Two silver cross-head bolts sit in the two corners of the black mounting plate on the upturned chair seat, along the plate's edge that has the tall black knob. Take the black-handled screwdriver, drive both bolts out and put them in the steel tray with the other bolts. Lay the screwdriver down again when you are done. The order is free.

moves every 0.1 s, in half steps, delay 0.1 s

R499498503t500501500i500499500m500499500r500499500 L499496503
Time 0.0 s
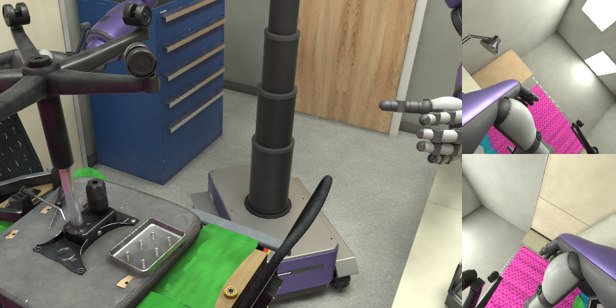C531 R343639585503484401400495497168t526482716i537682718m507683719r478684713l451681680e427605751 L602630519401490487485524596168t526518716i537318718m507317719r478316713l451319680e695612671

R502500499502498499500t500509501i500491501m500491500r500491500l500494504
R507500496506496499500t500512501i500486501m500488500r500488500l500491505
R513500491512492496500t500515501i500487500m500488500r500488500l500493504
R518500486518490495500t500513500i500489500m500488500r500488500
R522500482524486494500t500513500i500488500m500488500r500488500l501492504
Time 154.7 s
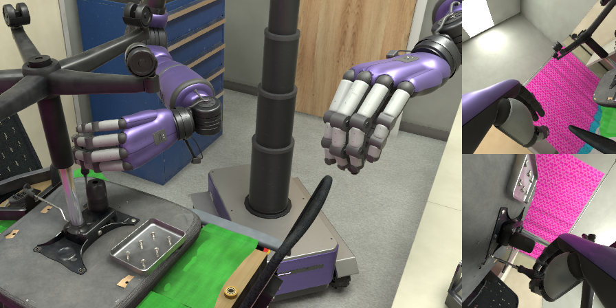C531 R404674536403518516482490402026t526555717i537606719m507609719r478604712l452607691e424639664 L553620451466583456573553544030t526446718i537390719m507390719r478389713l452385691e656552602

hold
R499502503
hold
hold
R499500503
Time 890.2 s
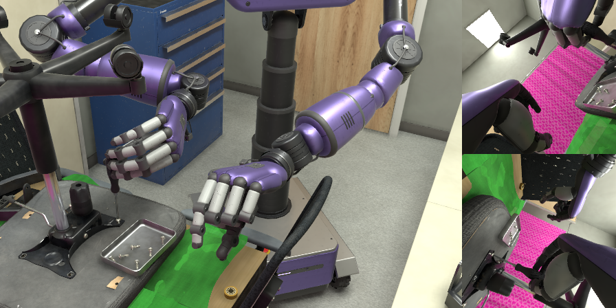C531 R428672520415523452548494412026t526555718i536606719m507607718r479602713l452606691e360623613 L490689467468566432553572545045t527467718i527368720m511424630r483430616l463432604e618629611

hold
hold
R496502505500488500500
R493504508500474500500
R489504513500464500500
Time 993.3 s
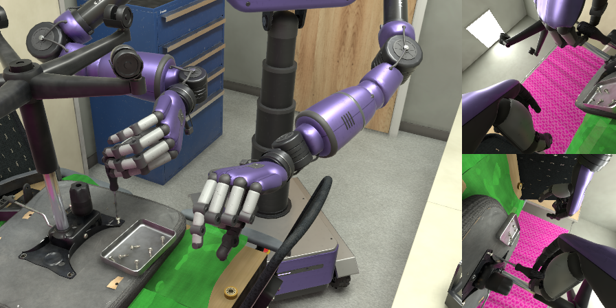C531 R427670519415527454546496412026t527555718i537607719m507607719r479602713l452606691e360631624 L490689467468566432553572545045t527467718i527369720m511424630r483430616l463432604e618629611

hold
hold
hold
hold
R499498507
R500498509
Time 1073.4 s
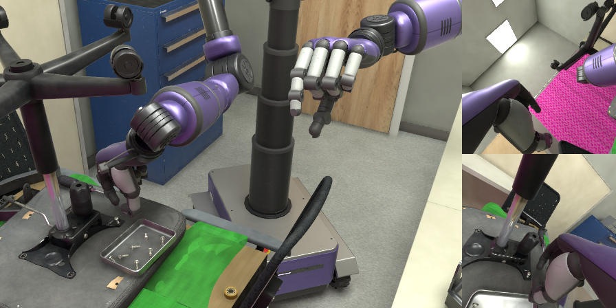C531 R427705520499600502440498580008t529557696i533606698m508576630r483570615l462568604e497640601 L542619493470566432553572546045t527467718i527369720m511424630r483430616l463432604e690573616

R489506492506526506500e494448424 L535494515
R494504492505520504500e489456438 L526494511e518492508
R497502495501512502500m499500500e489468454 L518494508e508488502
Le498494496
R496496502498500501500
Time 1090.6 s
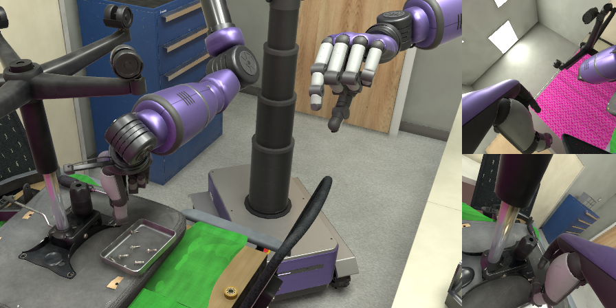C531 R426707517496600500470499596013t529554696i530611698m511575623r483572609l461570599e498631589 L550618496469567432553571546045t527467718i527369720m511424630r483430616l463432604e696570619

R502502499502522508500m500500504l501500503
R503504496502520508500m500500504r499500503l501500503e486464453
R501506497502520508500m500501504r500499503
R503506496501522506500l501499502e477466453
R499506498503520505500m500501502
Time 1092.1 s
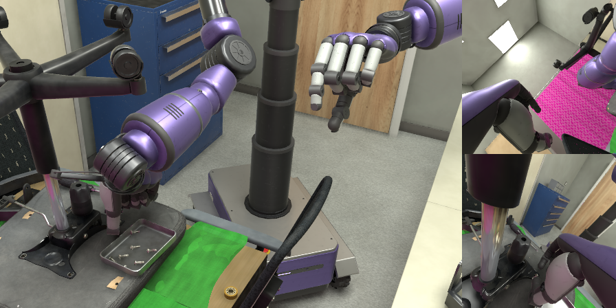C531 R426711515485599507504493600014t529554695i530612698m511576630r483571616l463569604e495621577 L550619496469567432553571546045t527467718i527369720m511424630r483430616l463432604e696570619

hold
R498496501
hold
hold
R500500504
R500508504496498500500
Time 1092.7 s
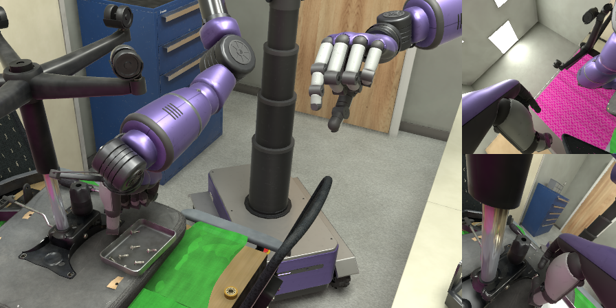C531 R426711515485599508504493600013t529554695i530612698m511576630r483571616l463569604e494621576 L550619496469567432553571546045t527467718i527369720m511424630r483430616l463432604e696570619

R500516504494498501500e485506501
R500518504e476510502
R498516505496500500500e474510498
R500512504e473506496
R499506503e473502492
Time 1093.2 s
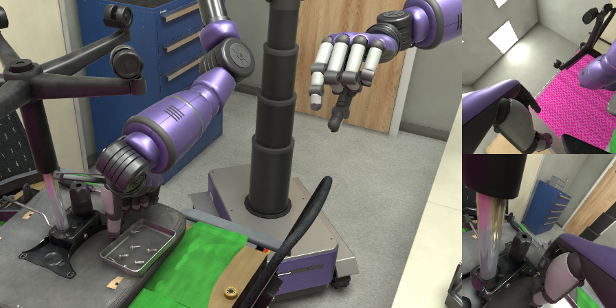C531 R425715515484599504504497600013t529554695i530612698m511576630r483571616l463569604e493625581 L550619496469567432553571546045t527467718i527369720m511424630r483430616l463432604e696570619

hold
Rt500499500
hold
hold
Rt500503500i501497500
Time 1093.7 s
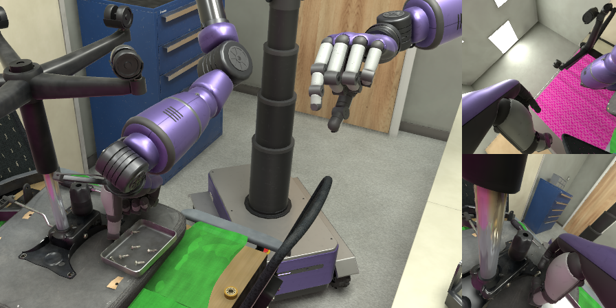C531 R426716515484599503504497600014t530554695i530612698m511576630r483571616l463569604e493626581 L550619496469567432553571546045t527467718i527369720m511424630r483430616l463432604e696570619

Rt500504500i501496500
Rt500504500
Rt500503500i500496500
Ri500496500
Rt500502500i500496500
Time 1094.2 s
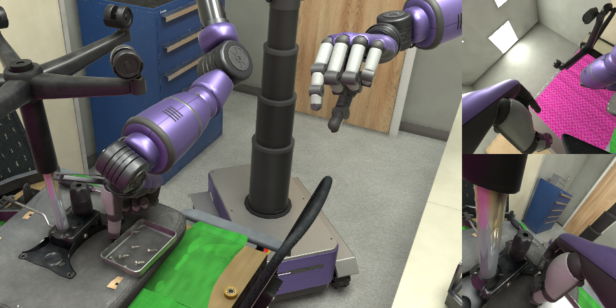C531 R426716515484599503503497600007t530558695i530607698m511576630r483571616l463569604e493626581 L550619496469567432553571546045t527467718i527369720m511424630r483430616l463432604e696570619

Rt499502500i500496500
Rt499503500i500496500
Rt500503500i501496500
Rt501503500i501495500
Rt500503500i500495500
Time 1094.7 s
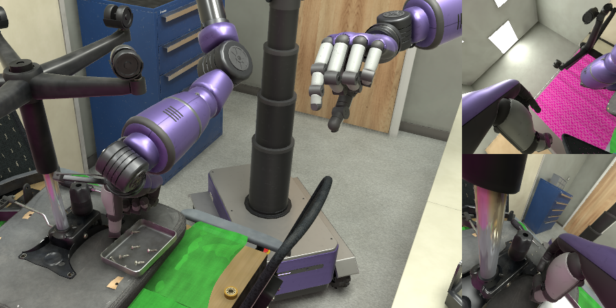C531 R426716515484599503503497600000t529562696i531601698m511576630r483571616l463569604e493626581 L550619496469567432553571546045t527467718i527369720m511424630r483430616l463432604e696570619

Rt500503500i500495500m499500500
Rt500503500i500495500
Rt500504500i501494500
Rt500500499i500498499
Rt500502498i500497497m500501497r500500497l501500498
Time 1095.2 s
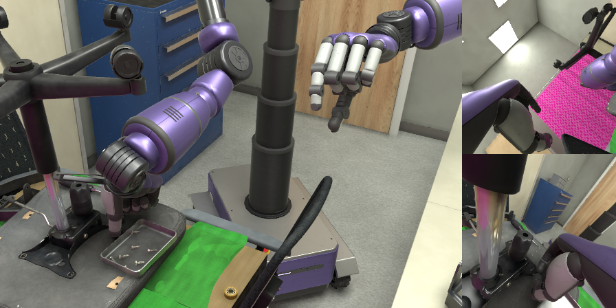C531 R426715515484599503503497600000t529565696i532596699m511575629r483571616l463569604e493626581 L550619496469567432553571546045t527467718i527369720m511424630r483430616l463432604e696570619

Rt500501499i500498498m500500494r500500495l501501496
Rt500503499i500498499r500500495l501501496
Rt500502500m500500495r500500495l500501496
Rm500501496r500501496l500501496
Rr500501496
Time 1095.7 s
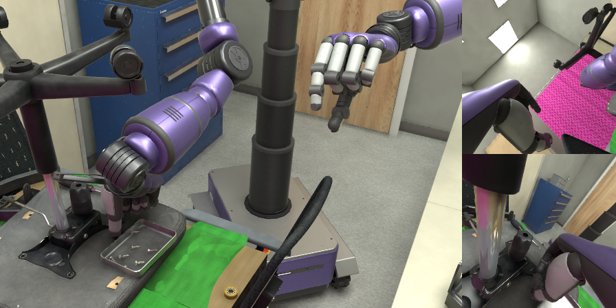C531 R426715515484599503503497600000t529565695i532595698m511576622r483571609l463570599e493626581 L550619496469567432553571546045t527467718i527369720m511424630r483430616l463432604e696570619

hold
hold
R499496503
R499492503
R499486503
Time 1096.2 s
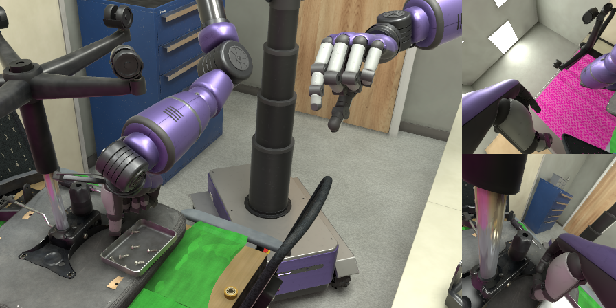C531 R426715515484599503503497600000t529565695i532595698m511577620r483571607l463570596e493626581 L550619496469567432553571546045t527467718i527369720m511424630r483430616l463432604e696570619

R499482503e494480476
R499480503t500502499m500500499r499501499e498476474
R501480502i500498500e496476475
R499480503t500501500e492478477
R499482503t500501500i500498500m500500499l501500499e490480476
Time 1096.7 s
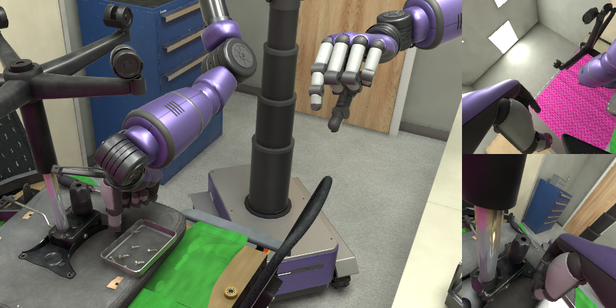C531 R426711515485599503503498600000t529567695i532593698m511577619r482572606l462571596e496623580 L550619496469567432553571546045t527467718i527369720m511424630r483430616l463432604e696570619

R499490503t500502500i500498499m500500499r500501498e486484478
Ri500497499m500501498r500501497l501500498
Rt500503500m500501497r500502497l500501497
R499498503m500501496r500502497l500501497
R499496503t500502499i500498499
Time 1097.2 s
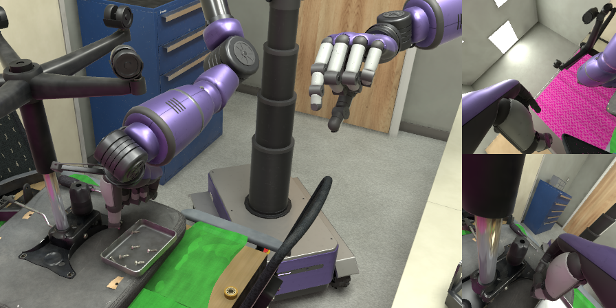C531 R426709515484599503503497600000t529569695i532592698m512578616r483573603l462571593e497623579 L550619496469567432553571546045t527467718i527369720m511424630r483430616l463432604e696570619

R503490501499500503500t500500499i500501499m499499502r500499502l501499502
R504484500497498504500t500496500i499506500m499502506l500500505
R506482499496498505500t500494501i499509501m499499512r500495508l501497509
R504482500496500505500i499508501m500500508r500495507l500499506
R502488499i500504500m499500504r500497506
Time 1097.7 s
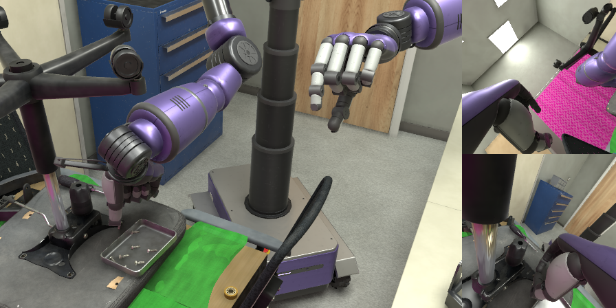C531 R427706515482598501503500600000t529565695i531599698m511577623r483570608l462569599e500623581 L550619496469567432553571546045t527467718i527369720m511424630r483430616l463432604e696570619

Rm499500504r500500504l501500503
hold
Rr500501502
Rm500500502r499501502l501499501
Rm499500502r499501502
R500500504498500501500i501499500e484500491
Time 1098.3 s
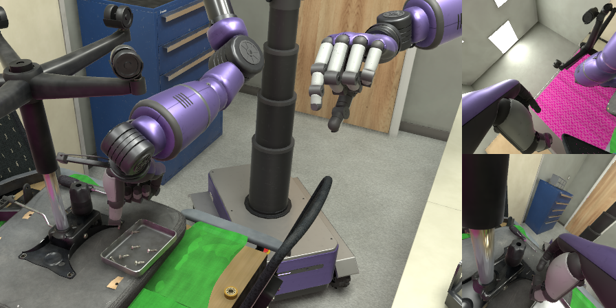C531 R427705514481598501503500600000t529563696i531602698m510576629r483569615l463569604e500622581 L550619496469567432553571546045t527467718i527369720m511424630r483430616l463432604e696570619

R502512508493500499500r500501501e488514507
R502524512487500498500e489526522
R501530511489500497500i501500500m499500500e483524518
R501528506e475514504
R499522503e471506493
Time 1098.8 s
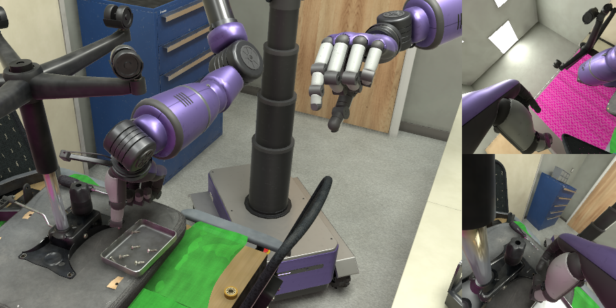C531 R427711515482598494503507600000t529563696i533602698m509576630r483570616l463568604e499629587 L550618496469567432553571546045t527467718i527369720m511424630r483430616l463432604e696570619

R499514503i499500500e470504491
R499508503e473504492
R499504503e476502490
Re482496487
hold
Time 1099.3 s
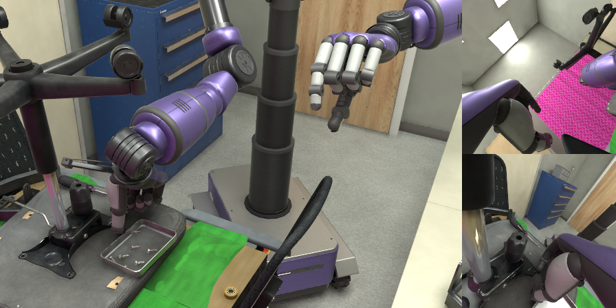C531 R427714515482598494503506600000t529563696i533602698m509576630r483570616l463568604e496632589 L550619496469567432553571546045t527467718i527369720m511424630r483430616l463432604e696570619

Ri501500500
hold
R497498504
R498498508500498500500
R499498514500496500500
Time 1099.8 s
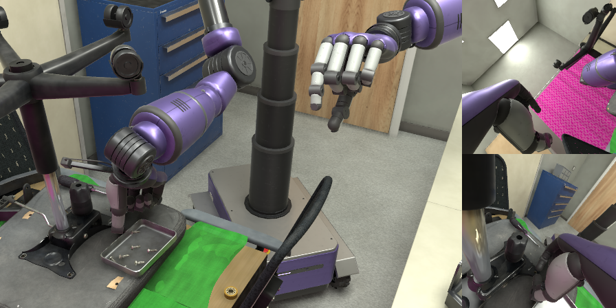C531 R427714515482598494503507600000t529563696i534602698m508576630r483570616l463568604e496632590 L550619496469567432553571546045t527467718i527369720m511424630r483430616l463432604e696570619

R499498519500494500500i499500500
R495500521503494501500
R494500523503496501500e500496496
R495500525503496501500
R498500526503494501500
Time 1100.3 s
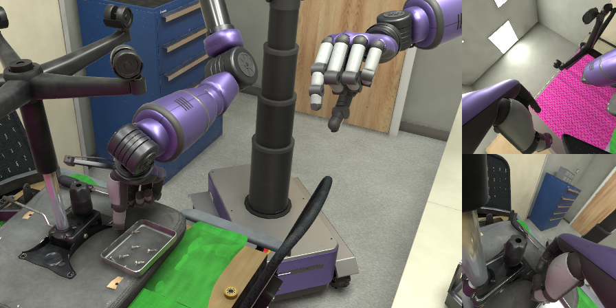C531 R427714520483598494498506600000t529563696i533602698m509576630r483570616l463568604e498635594 L550619496469567432553571546045t527467718i527369720m511424630r483430616l463432604e696570619

R501502527503494501500
R501502527503496501500
R499504528504496503500
R498502526504496503500i501500500
R502502524503496501500m499500500
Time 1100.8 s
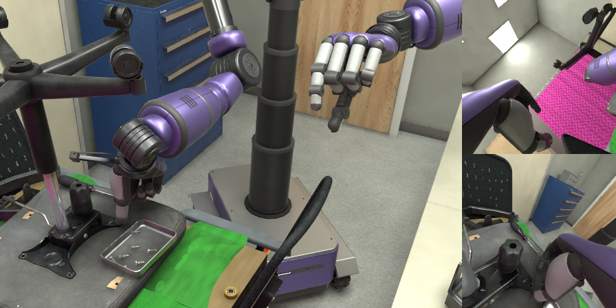C531 R426715527483598495493504600000t529563696i533602698m509576630r483570616l463568604e501638601 L550619496469567432553571546045t527467718i527369720m511424630r483430616l463432604e696570619

R502500524503496501500
R502500524504494500500
R501500520504494500500i499500500
R501500515503496501500
hold
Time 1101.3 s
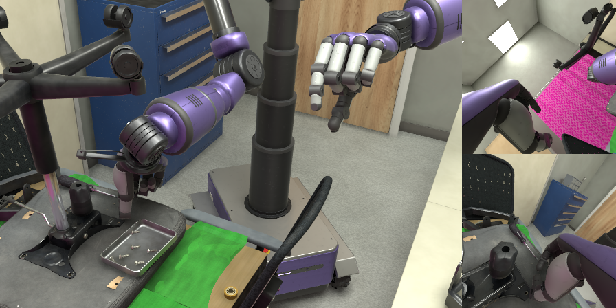C531 R427715532483598495487502599000t529563696i534602698m508576630r483570616l463568604e503641606 L550619496469567432553571546045t527467718i527369720m511424630r483430616l463432604e696570619

hold
hold
Ri501500500
hold
Rt500498500i500502500
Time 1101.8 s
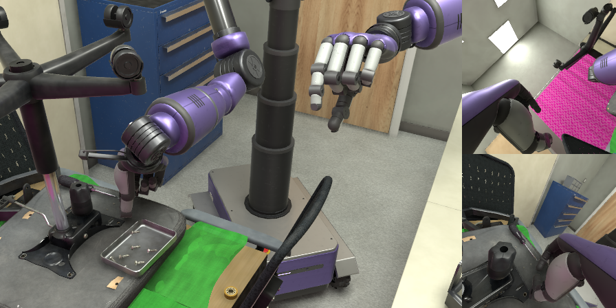C531 R427715533483598496487502599000t529562696i534602698m508576630r483570616l463568604e503641606 L550619496469567432553571546045t527467718i527369720m511424630r483430616l463432604e696570619

R497494504e499488478
R497488504t500497500e503484476
R501480502t500499500e505482475
R500478500500498500500e504484478
R498482501503490501500e497496490
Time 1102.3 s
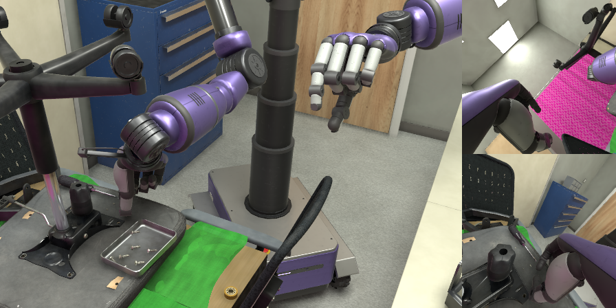C531 R427712533483598496487502599004t529560696i534604698m508576630r483570616l463568604e506639605 L550619496469567432553571546045t527467718i527369720m511424630r483430616l463432604e696570619

R498488501503480501500e487508505
R499492503503472501500e483518518
R499492503503468501500e477524526
R499494503504466500500e472528528
R496494502502466499500e470528529
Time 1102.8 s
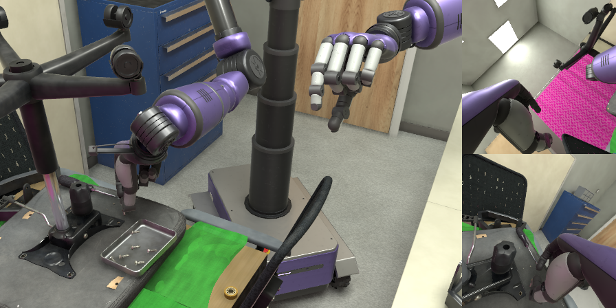C531 R427709533484599495465499594004t529560696i534604698m508576630r483570616l463568604e503645614 L550619496469567432553571546045t527467718i527369720m511424630r483430616l463432604e696570619

R496494502502468499500e466528530
R499492503502468499500e461526530
R499494503504466498500e459526529
R498496501504466498500e454524529
R496496500502466499500e449524527
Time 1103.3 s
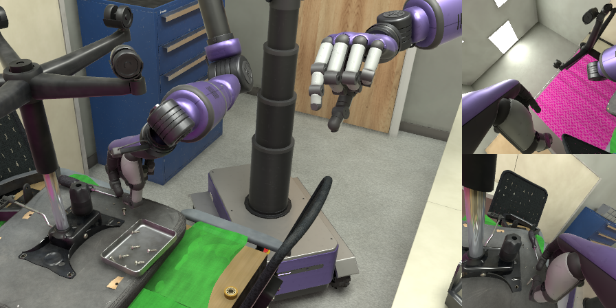C531 R427707533487599494437496577004t529560696i534604698m508576630r483570616l463568604e493654627 L550619496469567432553571546045t527467718i527369720m511424630r483430616l463432604e696570619

R497494499502466499500e444522527
R498494501501468497500e440522523
R498496501503468496500e436520520
R497498499503466496500e433518520
R496496497503466496500e428514518
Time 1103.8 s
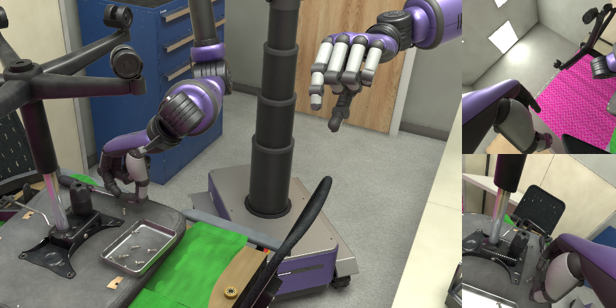C531 R427706532489599494416494554004t529560696i534604698m508576630r483570616l463568604e476661639 L550619496469567432553571546045t527467718i527369720m511424630r483430616l463432604e696570619

R497496499503466496500e427510516
R497496499503466496500
R498498496503466496500
R498498496501468497500e464504513
R498498496501470497500
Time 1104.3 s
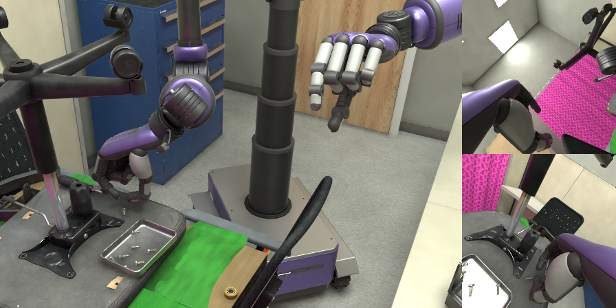C531 R427706531492600495403494523004t529560696i534604698m508576630r483570616l463568604e461663648 L550619496469567432553571546045t527467718i527369720m511424630r483430616l463432604e696570619

R497498499501472497500e449500507
R497498499501476497500
R497498499501482497500
R500500500499490498500
hold
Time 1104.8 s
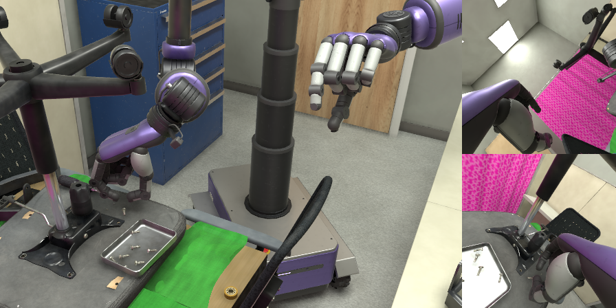C531 R427706530495600495400495501004t529560696i534604698m508576630r483570616l463568604e451664653 L550619496469567432553571546045t527467718i527369720m511424630r483430616l463432604e696570619

hold
hold
R499506498498494501500
R498514496497488504500
R498522496497484504500e478500501
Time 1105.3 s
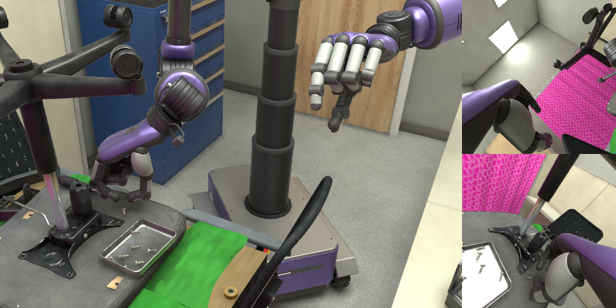C531 R427707529494600494400494498004t529560696i534604698m508576630r483570616l463568604e450664655 L550619496469567432553571546045t527467718i527369720m511424630r483430616l463432604e696570619

R498524496497486504500e478498501
R497526499496490502500
R500524500497492499500
R498520501
R498516501498500501500
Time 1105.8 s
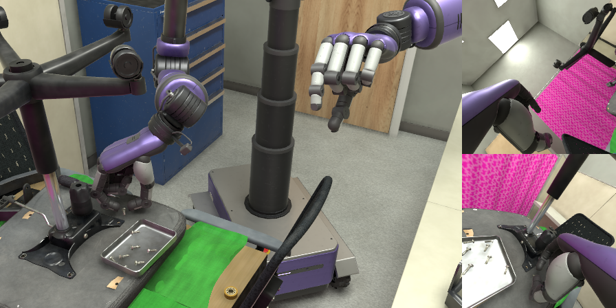C531 R427714528493599493401492487004t529560696i534604698m508576630r483570616l463568604e445664660 L550619496469567432553571546045t527467718i527369720m511424630r483430616l463432604e696570619

R499512503
R499506503
R499502503
hold
hold
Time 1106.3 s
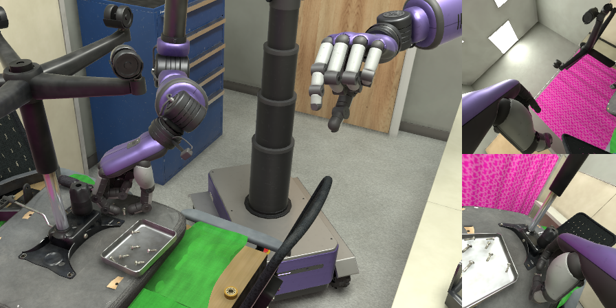C531 R427716528492599492401491488004t529560696i534604698m508576630r483570616l463568604e446664660 L550619496469567432553571546045t527467718i527369720m511424630r483430616l463432604e696570619

hold
hold
R499500503
hold
hold
R499502503
R500504504
hold
R499502503
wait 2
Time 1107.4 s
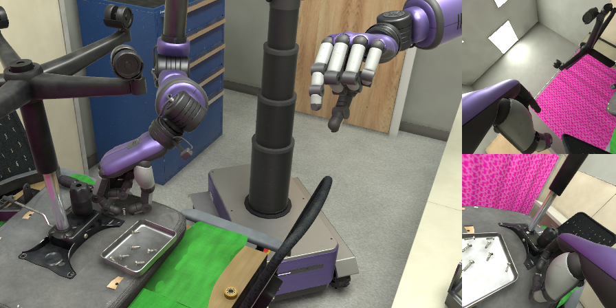C531 R427716528492599492401491488003t530561695i534604698m508576630r483570616l463568604e446664661 L550619496469567432553571546045t527467718i527369720m511424630r483430616l463432604e696570619

Rt499505501i500495500
hold
Ri500495500
Rt500503500i500495499
Ri501495500
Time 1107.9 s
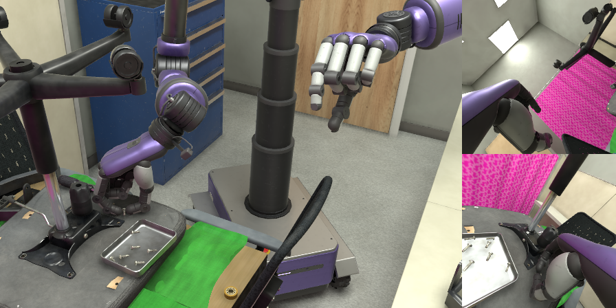C531 R427716528492599492401491488000t529565696i534599699m508576630r483570616l463568604e446664661 L550619496469567432553571546045t527467718i527369720m511424630r483430616l463432604e696570619

Rt500503500i501495500
Rt500503500i501495500
Rt500503500i500496499m501500501
Rt500503501i499498500
Rt500499500i498500500m501500500
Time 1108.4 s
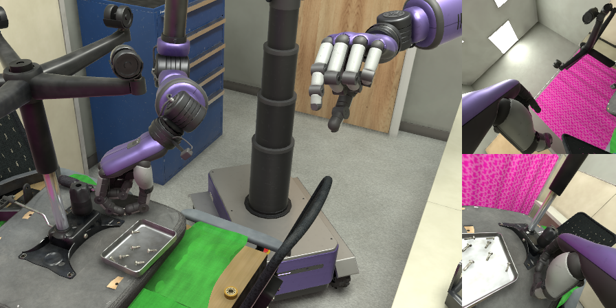C531 R427716528492599492401491488000t530569695i535593698m508576630r483570616l463568604e446664661 L550619496469567432553571546045t527467718i527369720m511424630r483430616l463432604e696570619

Rt500501499i499498498m501500498r500501498l500500499
Rt500502499i499496498m501499494r500500495l501500495
Rt500502499r500500495
Rm501500494r500500495l501501496
Rt500503499m501500494r500501495l501501496
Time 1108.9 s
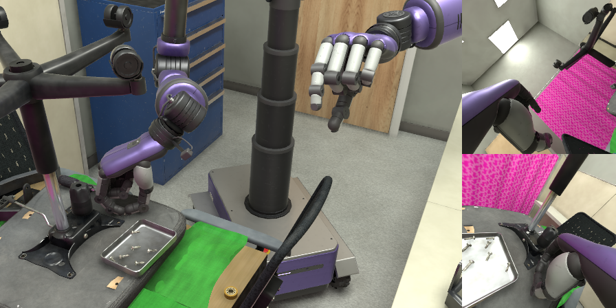C531 R427716528492599492401491488000t529569695i533592698m510575625r483570611l463568600e446664661 L550619496469567432553571546045t527467718i527369720m511424630r483430616l463432604e696570619

Rm501500494r500501495l501501496
Rm501500495r500501495l501501496
Rm501500495r500501495l500501496
Ri500498499m500501496
Rm500502497r499502497l500501497
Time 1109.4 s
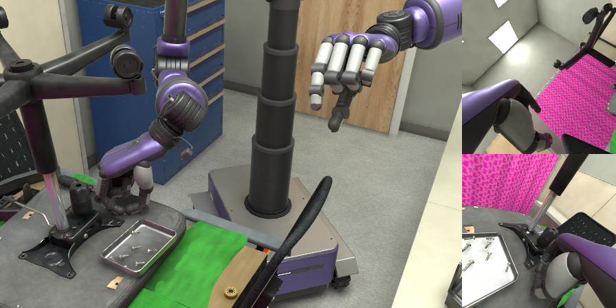C531 R427716528492599492401491488000t529569695i533592698m512576616r483571603l463571593e446664660 L550619496469567432553571546045t527467718i527369720m511424630r483430616l463432604e696570619

hold
Rm500501498r499502498l500501499
hold
hold
hold
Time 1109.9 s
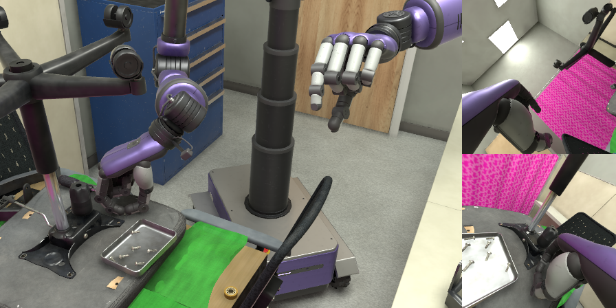C531 R427716528492599492401491488000t529569695i533592698m511578613r482573601l462572591e446664660 L550619496469567432553571546045t527467718i527369720m511424630r483430616l463432604e696570619

hold
hold
hold
hold
hold
